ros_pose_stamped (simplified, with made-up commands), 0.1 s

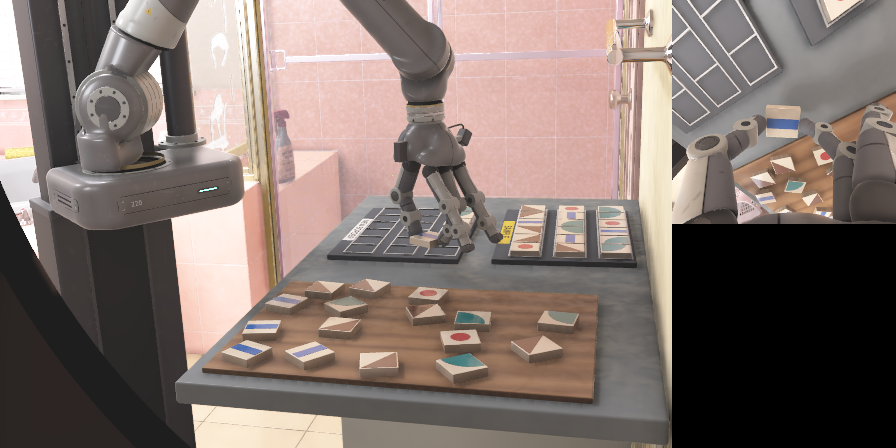R 404 365 78, 2 0 -100, 100 8 2, 43, tips 0 -36 176, 30 111 168, 0 30 178, -30 108 170. Base. Camera 1471 -527 472, -80 53 -26, 57 82 -6
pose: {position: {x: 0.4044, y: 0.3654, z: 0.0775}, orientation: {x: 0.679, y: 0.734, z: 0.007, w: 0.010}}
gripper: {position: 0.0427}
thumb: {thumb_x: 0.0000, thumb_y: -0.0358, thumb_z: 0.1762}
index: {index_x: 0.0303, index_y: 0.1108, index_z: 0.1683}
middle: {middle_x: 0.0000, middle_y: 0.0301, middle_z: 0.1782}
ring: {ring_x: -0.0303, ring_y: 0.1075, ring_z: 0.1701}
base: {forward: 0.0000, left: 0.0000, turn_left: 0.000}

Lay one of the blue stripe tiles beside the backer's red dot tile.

pose: {position: {x: 0.3716, y: 0.4070, z: 0.0774}, orientation: {x: 0.622, y: 0.783, z: 0.009, w: 0.005}}
gripper: {position: 0.0279}
thumb: {thumb_x: 0.0000, thumb_y: -0.0310, thumb_z: 0.1752}
index: {index_x: 0.0303, index_y: 0.1137, index_z: 0.1664}
middle: {middle_x: 0.0000, middle_y: 0.0236, middle_z: 0.1768}
ring: {ring_x: -0.0303, ring_y: 0.1073, ring_z: 0.1702}
